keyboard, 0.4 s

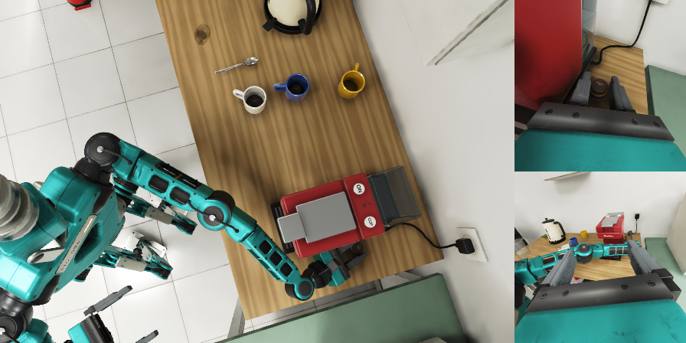R -241 804 -177, 83 11 55, 56 -5 -83, 94. L 280 1095 -67, 83 34 45, 48 1 -88, 35. Camera 1127, 0 99 14, 100 0 0

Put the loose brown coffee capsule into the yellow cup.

L> a20 r15 s19 q1 x35
